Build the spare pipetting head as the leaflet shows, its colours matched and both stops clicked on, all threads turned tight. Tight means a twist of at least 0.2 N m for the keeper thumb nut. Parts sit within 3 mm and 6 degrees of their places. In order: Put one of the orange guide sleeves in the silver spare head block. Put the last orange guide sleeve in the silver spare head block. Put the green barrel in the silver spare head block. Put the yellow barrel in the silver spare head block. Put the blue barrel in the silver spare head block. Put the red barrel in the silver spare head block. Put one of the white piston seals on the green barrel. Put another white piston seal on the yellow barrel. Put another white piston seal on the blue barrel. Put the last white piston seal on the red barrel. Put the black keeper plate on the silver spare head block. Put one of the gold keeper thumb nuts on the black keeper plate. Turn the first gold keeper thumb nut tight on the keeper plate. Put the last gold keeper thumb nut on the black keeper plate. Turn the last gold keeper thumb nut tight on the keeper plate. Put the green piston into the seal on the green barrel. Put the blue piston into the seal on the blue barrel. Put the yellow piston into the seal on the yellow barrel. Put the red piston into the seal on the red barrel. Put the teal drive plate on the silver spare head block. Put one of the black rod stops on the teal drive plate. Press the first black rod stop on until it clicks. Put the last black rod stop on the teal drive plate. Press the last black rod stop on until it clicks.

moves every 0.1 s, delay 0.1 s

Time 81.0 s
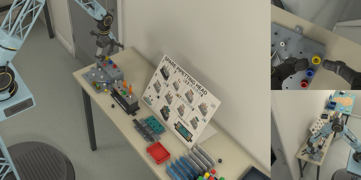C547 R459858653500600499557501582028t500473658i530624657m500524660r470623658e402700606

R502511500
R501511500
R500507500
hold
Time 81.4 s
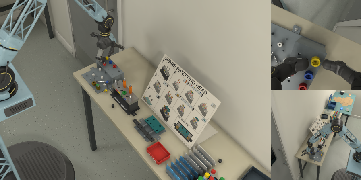C547 R460861653500600499557501582028t500473658i530624657m500524660r470623658e404702607

hold
hold
Rt500504500m500497500r500501499
Rt500505500m500495500
hold
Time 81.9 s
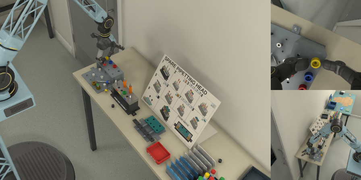C547 R460862653500600499557501582026t500474658i530624657m500523660r470623658e404702608

Rt500504500m500495500
Rt500503500m500495500
Rt500500499m500496498
Rt500506496i500496503m500487493r500499501
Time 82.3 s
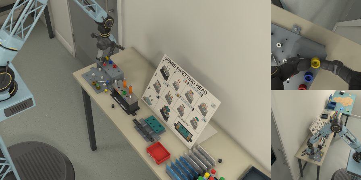C547 R460862653500600499557501582018t500478658i530624657m500519660r470623659e404702608

Rt500513492i500493506m500478486r500495504
R500499500t500515491i500493506m500477485r500492507
R500495500t500516492i500492506m500476486r500491507
R500488500i500492506r500492506
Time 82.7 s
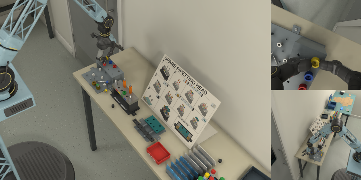C547 R460861653500600499557501582014t500479656i530618663m500516658r470617664e404702607

R500478500i500492506m500477487r500492506
R500468499i500492505r500493504
R500462500t500516490i500492505
R501458500i500493504r500498501
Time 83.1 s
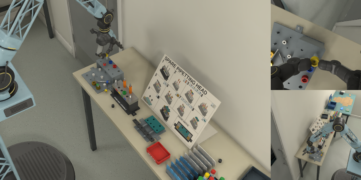C547 R459852653500600499557501582013t500478658i530608670m500514659r470607671e401698604

R501454499i500493504r500495503e479479485
R504456491500503500500i500494503r500493504
R508464477500507500500i500495503r500495503
R514477461500512500500i500496502r500497501
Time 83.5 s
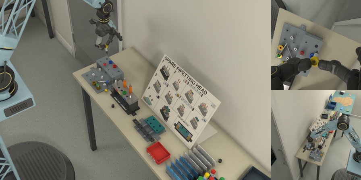C547 R460835651500600500559500581013t500479658i530600674m500514659r470602674e394690598

R519488450500515500500i500496502m500479487r500498501
R520496447500516500500i500498501
R521499446500517500500i500498500r500497501
R520501445499517500500
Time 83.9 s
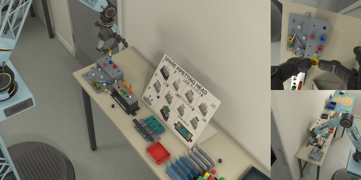C547 R467830632501600500574499567013t500479658i530597676m500515659r470599675e392685589

R520500444499517500500
R520500445500516500500i500499501r500497501
R521499445500516500500
R520501445499516500500
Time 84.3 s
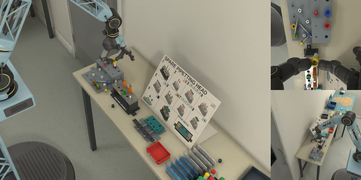C547 R475830610501600500588499548013t500479658i530596676m500515659r470596676e394683582

R520501446499517500500
R518507450500515500500
R517516456500513500500
R511524470499509500500
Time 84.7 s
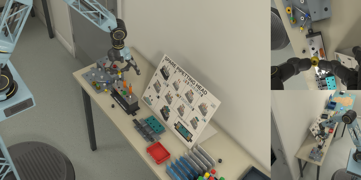C547 R482832589500600500596500528013t500479658i530595677m500515659r470594676e398683576

R506524485499505500500
R501517495
R500508499
hold
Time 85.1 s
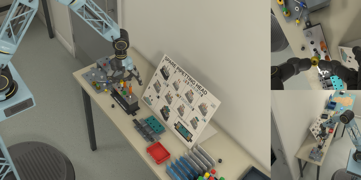C547 R484840582500600499598500522013t500479658i530595677m500515659r470594676e405687575

Rt500516489m500479488
hold
hold
R500500501500500502500
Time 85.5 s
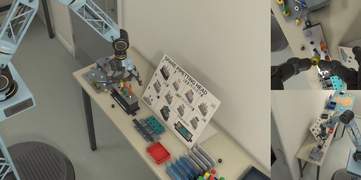C547 R484840582500600499598500522013t500479658i530595677m500515659r470594676e405687575

R500501501499500505500
R501502501498500508500
R501503501498500508500
R501504500499500506500
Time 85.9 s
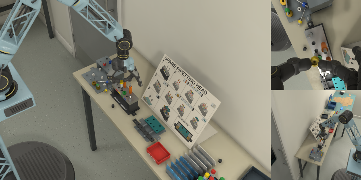C547 R484841583493600498597508522013t500479658i530595677m500515659r470594676e407689576

R500506500
R500508500
R499512500
R500518500
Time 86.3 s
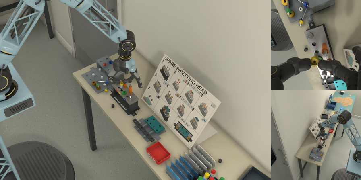C547 R484843583489599497597512522013t500479658i530595677m500515659r470594676e411692578

R500523500
R500524500
R500522500t500517488m500480489
R500516500
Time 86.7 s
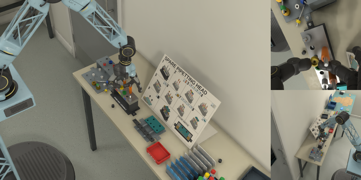C547 R484852583489599497597512522013t500479658i530595677m500515659r470594676e415696579

R500510500
R500504500
hold
hold
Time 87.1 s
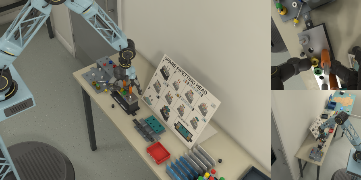C547 R484856583489599497597511522013t500479658i530595677m500515659r470594676e418698580

Rt500509495m500489495
Rt500501500m500499500
Rt500499500m500501500
hold
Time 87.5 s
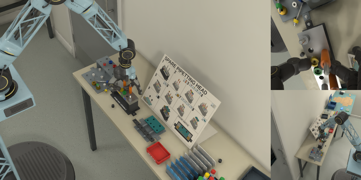C547 R484856583489599497597511522013t500478658i530595677m500515659r470594676e418698579

Rt500499499m500502500
Rt500498500
Rt500494500i500502499m500506501r500502499
Rt500492500i500516491m500509501r500515492
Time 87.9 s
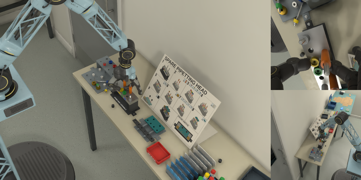C547 R484856583489599497597511522016t500477658i530595677m500517659r470594676e418698580

Rt500496500i500521488m500507501r500517491
Rt500499500i500520487r500517490
Ri500514490r500515489
Rt500501500i500510492r500514490
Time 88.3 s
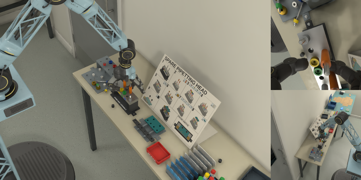C547 R484856583489599497597511522029t500472658i530615665m500524660r470612667e418698580

Ri500508494
Rr500506495
Ri500502498
R500499500
Ri500503497
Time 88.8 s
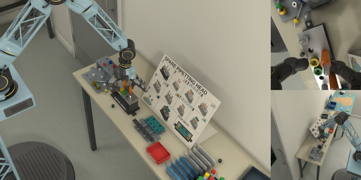C547 R484856583489599497597511522028t500473658i530623659m500524660r470624658e418698580

hold
R500499500
hold
R500493500
R500485500
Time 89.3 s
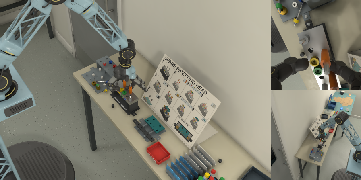C547 R484855583489599497597511522028t500473658i530622659m500524660r470624657e418698579

R499471501
R499459502
R495460513500501499500
R490473530500503498500
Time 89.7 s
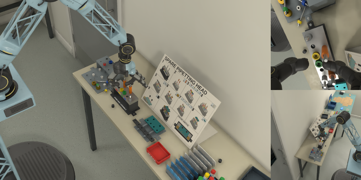C547 R484845583489599497597511522028t500473658i530622659m500524660r470624657e412693578

R484489546500505498500e479493521
R482497554500505498500
R482500554500505498500
R482500554501505497500
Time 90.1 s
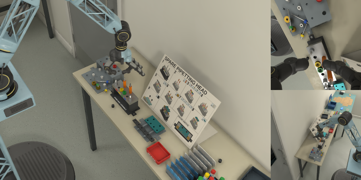C547 R479838599492600498598508516028t500473658i530622659m500524660r470624657e403689584

R482500554501506497500
R481500554501506497500
R482500553501505498500
R482500553501505498500
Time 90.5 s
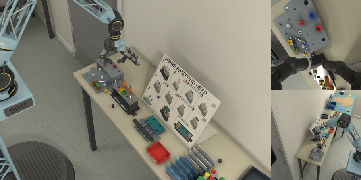C547 R473838620496600499600504508028t500473658i530622659m500524660r470624657e397689593

R483506550501505497500
R485516544501504497500
R490529530501503498500
R496540514
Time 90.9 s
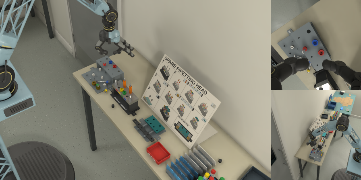C547 R466841640500600500600500502028t500473658i530622659m500524660r470624657e392691603

R499541503
R500532500
R500519499
R500508499500500500500
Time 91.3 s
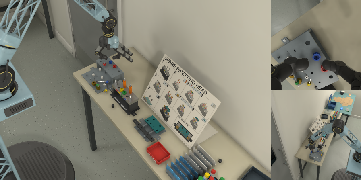C547 R465855644500600500600500500028t500473658i530622659m500524660r470624657e398699610

hold
hold
hold
hold
R501504500
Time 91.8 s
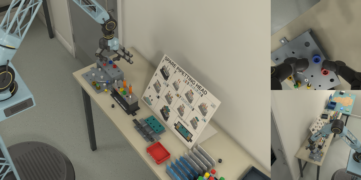C547 R465857644500600500600500500028t500473658i530622659m500524660r470624657e399700610

R502509500
R502512500
R501510500
R500506500
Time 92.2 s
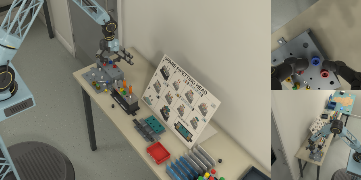C547 R466860644500600500600500500028t500473658i530622659m500524660r470624657e400702611

hold
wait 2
Rt500504500i500502498m500497500
Rt500505500m500495500
hold
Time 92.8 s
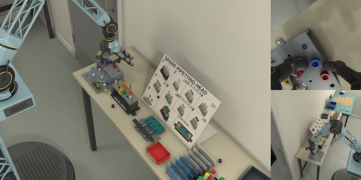C547 R466862644500600500600500500027t500473657i530622659m500524660r470624657e401703612

Rt500504500m500495500
Rm500495500
Rt500503498i500502498m500491496r500497503
Rt500509494i500498501m500483490r500494505
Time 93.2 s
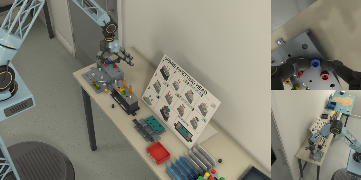C547 R466862644500600500600500500018t500477658i530621660m500519660r470624657e401703612

Rt500514491i500495504m500476484r500493506
R500498499i500493505m500478486r500492506
R500494499t500516493i500495504m500476486r500492506
R500486500t500516492i500496503r500492506
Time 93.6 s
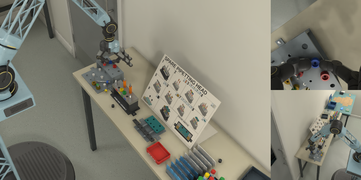C547 R466862644500600500600500500015t500479656i530613667m500517659r470618663e401703612

R500476500m500476486r500492505
R500467500i500499500r500492505
R500462499t500518490m500476486r500492505
R501457500i500499500r500492505
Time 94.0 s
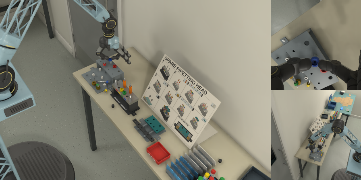C547 R466853644500600500600500500013t500479658i530609670m500515659r470608669e397698609

R500452500t500516490i500495503m500478487r500492505
R501447496t500514492i500494503m500481490r500494503
R504447488t500511493i500496502m500484492r500498500
R510454475500499500500t500509494m500488494r500503498
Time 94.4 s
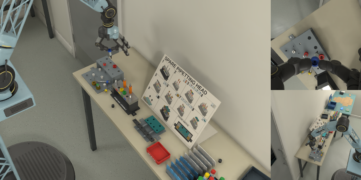C547 R466835644500600500600500500013t500479659i530604672m500515659r470599675e389689602

R515468461499497500500t500507496i500503498m500492497r500507496
R519482450499496501500t500504497i500506497m500495499r500510495
R521493445500496501500i500509495m500497499r500510494
R522498444500496500500i500509494r500510494e508496481
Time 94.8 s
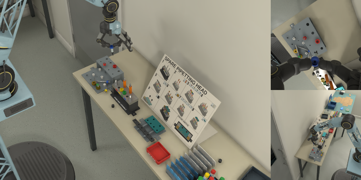C547 R471820630501600500600499504013t500479659i530605671m500516660r470604672e386683591

R521500443499496500500i500506495m500495498r500507495
R521500444499496500500t500504498m500494497r500505497
R522500444500497500500t500505498m500492497r500502499
R522500443500497500500i500501500m500492496
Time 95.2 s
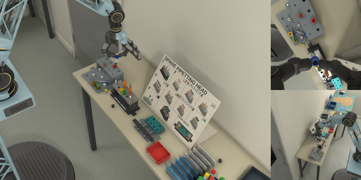C547 R479820607500600500600500509014t500480658i530613666m500516661r470614666e390681583

R521500444499496500500t500506497i500499501m500491495
R521506446499496500500
R520515448499496500500t500507497i500497502m500489494r500500499
R516529457500497500500
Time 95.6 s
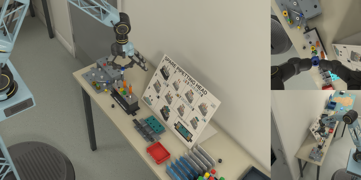C547 R487821585500600500599500515013t500480658i530613666m500517661r470615665e395682575

R511541471t500507496i500498501m500487493r500499501
R505543485t500508496i500498501r500496503
R502534495i500498502m500486492
R500520499t500509495i500498501m500485491r500498501
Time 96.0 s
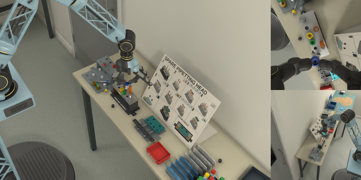C547 R492835572499600500598501517013t500480658i530611667m500517661r470614666e407687572

R500508500i500497502m500484491r500498501
Rt500510495r500497502
Ri500498501m500483490r500496502
R499500501
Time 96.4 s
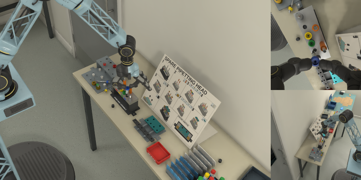C547 R492840571500600500599500517013t500480658i530608669m500517661r470610668e410690573

Rt500511494i500498501m500481489r500497502
Ri500498501r500498501
R500499500500500499500t500512493i500497502m500480488r500497502
R499499500501500497500
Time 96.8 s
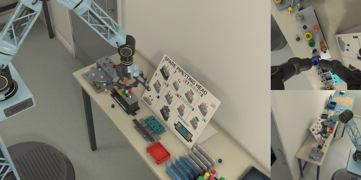C547 R492840572500600500599500517013t500480658i530606670m500516661r470606671e410690573

R499499500501500495500t500513493i500497502m500479487r500498501
R498499500502500493500t500513492m500478486r500498501
R498499500502500492500
R498498500502500494500t500514492i500497501m500477485r500497501
